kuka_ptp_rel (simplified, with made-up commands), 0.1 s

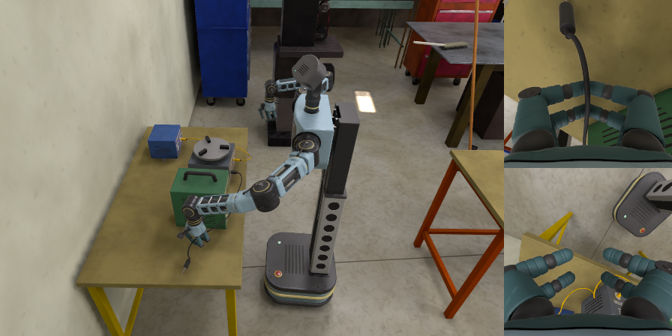R joints 91 123 -100 133 -95 79 67, 261 -448 158, 6 4 -100, -55 84 0, 34, tips 19 -25 109, 19 25 110, -19 25 109, -19 -26 110. L joints 81 61 -102 71 -88 70 -25, 511 435 68, 0 0 -100, 81 -59 0, 0, tips 19 4 108, 19 -5 108, -19 -5 109, -19 4 108. Torso joints 757. Base. Camera 199 1383 1268, 6 -78 -63, -100 -9 1

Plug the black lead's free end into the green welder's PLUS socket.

R: PTP_REL {A1 0.00, A2 0.10, A3 0.02, A4 0.08, A5 -0.01, A6 0.00, A7 -0.02}
R: GRIP(33.8)
L: PTP_REL {A1 -0.61, A2 -2.22, A3 0.47, A4 -3.91, A5 0.53, A6 -0.19, A7 -3.62}
